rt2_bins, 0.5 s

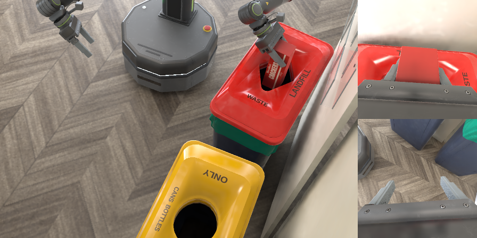R 595 -62 672, -3 63 -77, 83 45 33, 100. L 395 635 741, 12 79 -60, 99 -15 0, 59. Camera 1461 661 1867, -50 -20 -84, -40 91 2

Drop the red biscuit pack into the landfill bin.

0 128 128 128 128 128 128 24 128 128 122 128 128 128 127
